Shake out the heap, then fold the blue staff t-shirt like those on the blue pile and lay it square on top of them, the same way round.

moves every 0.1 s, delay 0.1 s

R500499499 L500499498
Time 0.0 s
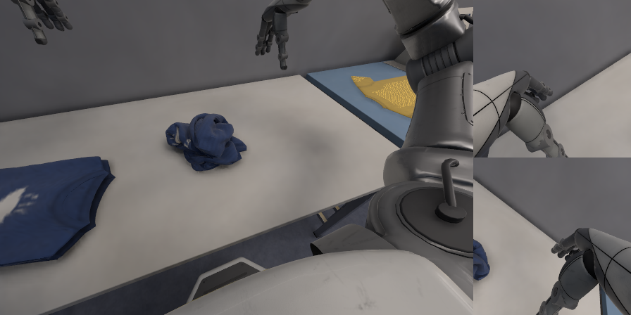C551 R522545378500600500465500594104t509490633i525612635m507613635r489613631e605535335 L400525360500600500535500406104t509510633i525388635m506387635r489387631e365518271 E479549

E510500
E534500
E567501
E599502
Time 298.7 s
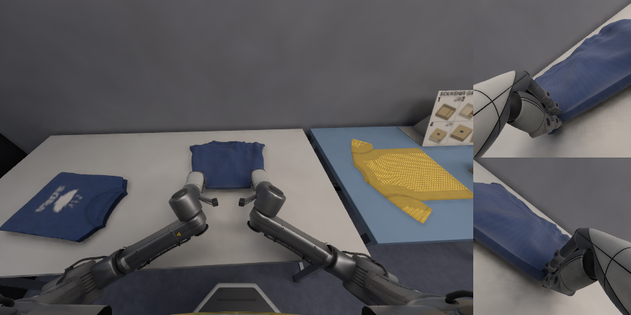C547 R517656354499595531495469595000t517541635i526555636m506559636r489552632e587642264 L461656352498595530506530405000t517457634i526443636m508441635r488448632e394637262 E500546

Rt506541478 Lt505461479
Rt506541478 Lt505461479
Rt506541479 Lt505461479i494524488
Rt503530486i496485493m500493495r500506500 Lt503472486i496515492m498506496r500494501
Rt499505496i499504499m501507498r500514501 Lt499497497i499493500m498492499r500482501
Rt497484500i500520500m501516500r500528502 Lt497518500i500483500m499483500r500477501
Rt497480500i499522500m500515499r500520500 Lt496523500i500480499m500481500r500477500
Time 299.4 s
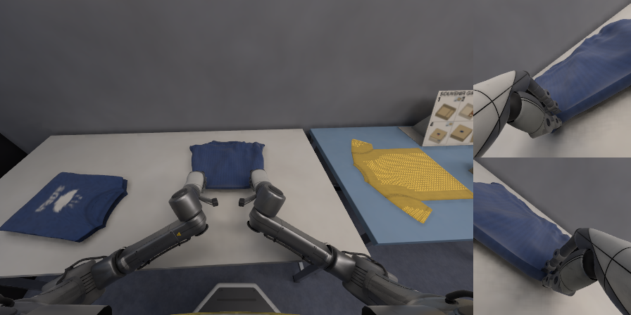C547 R517656354499595531495469595001t517541634i527556636m506561636r489557632e587642264 L461656352498595530506530405001t517456634i525440636m507439635r488442632e394637261 E500546

Rt497479500i499521499m500516500r500510498 Lt496523501i500483499r500488499
Rt499491499i499509499m500507499r500504498 Lt498509500i500492499m500495500r500495499
Rt500498500i499502500m500503501 Lt500501500i500499500
Rr500503500
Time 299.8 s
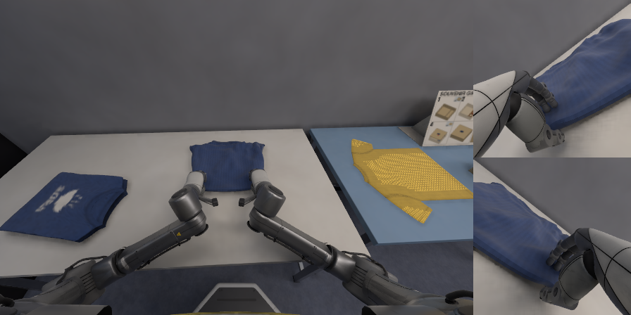C547 R517656354499595531495469595042t514522634i525580635m506579635r489576631e587642264 L461656352498595530506530405043t514479634i525420635m507420635r488421632e394637261 E500546

Ri500499500
Rt500501500
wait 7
L500500500
hold
hold
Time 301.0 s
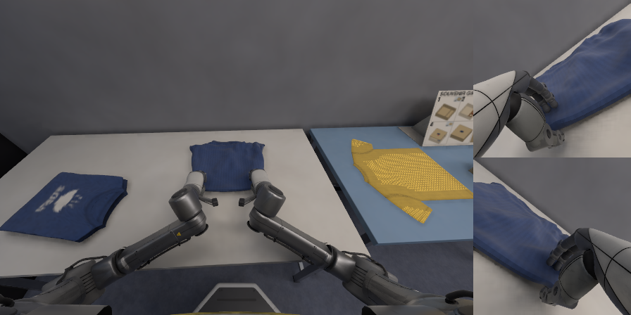C547 R517656354499595531495469595040t514522634i525579635m506579636r489579631e587642264 L461656352498595530506530405040t514477634i525421635m507421635r488421632e394637262 E500546

hold
R501494498 L499494498
R502489497 L499489496501500500500
R502487497e503496505 L499487496
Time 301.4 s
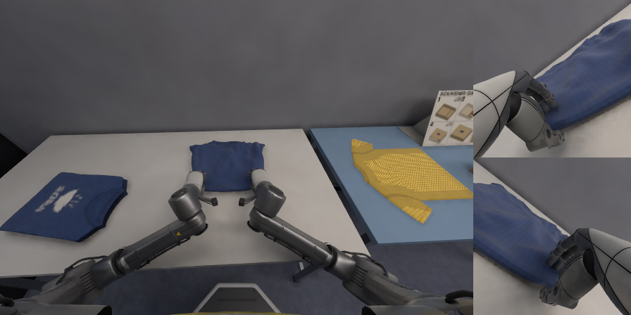C547 R517655353499595531495469595040t514522634i525579635m506579636r489579631e587642264 L460655352498595530506531405040t514477634i525421635m507421635r488421632e394637262 E500546

R502486499e503496508 L499487498
R503481508498501501500e498494517 L496481507498498500500
R505476518496503500500e493492527 L494476517496497500500
R506473524495504500500e490489533 L493472523495497499500
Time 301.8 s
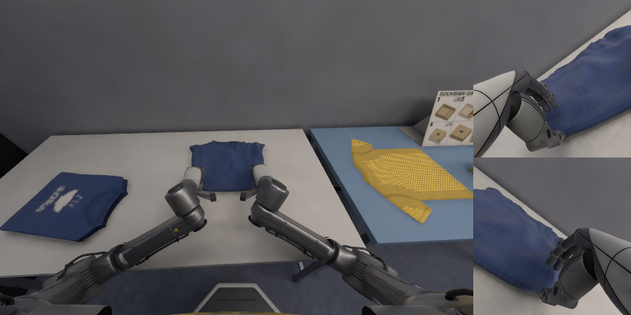C547 R519648356498596529496471596040t514522634i525579635m506579636r489579631e588640268 L459648353498596529507529405040t514477634i525421635m507421635r488421632e394637264 E500546

R506474526495504500500e490487533 L492474525495496499500
R508482533495505500500e490486533 L489482532495495500500
R510491540495506500500e489485532 L486491541495494499500
R511496545495507500500e488484531 L484496546495493499500
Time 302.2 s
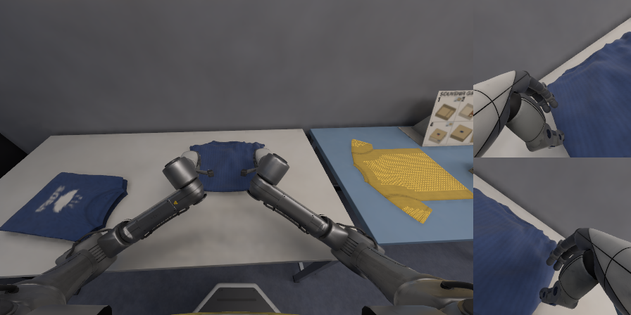C547 R522640368500598521502479598040t514522634i525579635m506579636r489579631e584635281 L455640366497598522514522403040t514477634i525421635m507421635r488421632e396632277 E500546

R511497546495507500500e488482531 L483497547495492499500
R512497546495507501500e488481531 L483497546496493499500
R512497545496507501500e487480530 L484497545496493499500
R512497545496508501500e485477530 L484497546496493499500
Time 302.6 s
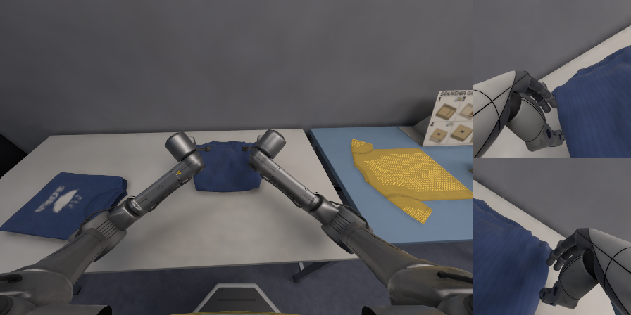C548 R527639387501599513512487598040t514522634i525579635m506579636r489579631e579628294 L448639385497599513524513404040t514477634i525421635m507421635r488421632e400625290 E500546

R512497546496508500500e484475531 L484497546496493499500
R512497546495507500500e483472531 L483497546496493499500
R511499544496507501500e481471530 L484498544496492498500
R509504536496506501500 L487503536496493498500
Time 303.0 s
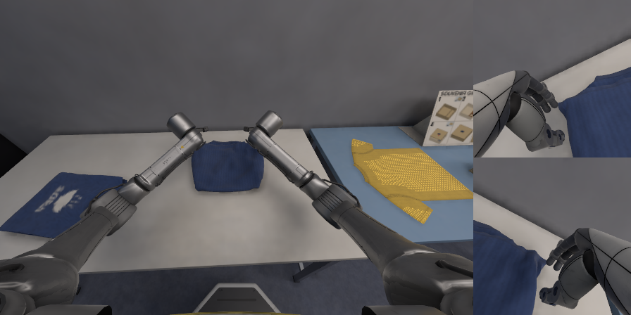C548 R532639406501600504523496597040t514522634i525579635m506579636r489579631e573617306 L441639404498600505534505406040t514477634i525421635m507421635r488421632e406617303 E500546

R508510528497505501500 L490510526497495499500
R507513524497505501500 L491513521497495499500
R506512521497505501500 L493512520497495499500
R504508513 L496508513
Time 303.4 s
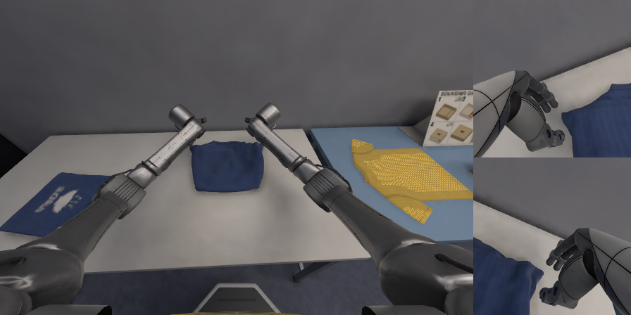C548 R535644418499600497530503595040t514522634i525579635m506579636r489579631e565608315 L438643416501600498542497409040t514477634i525421635m507421635r488421632e413609312 E500546

R502503504
hold
L500498498501500500500
hold
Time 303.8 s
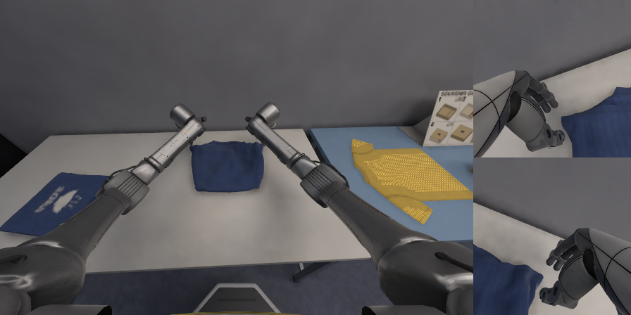C548 R535645421499600496532504595040t514522634i525579635m506579636r489579631e563605317 L437645418501600497543497410040t514477634i525421635m507421635r488421632e415607314 E500546

hold
hold
R500500499
hold
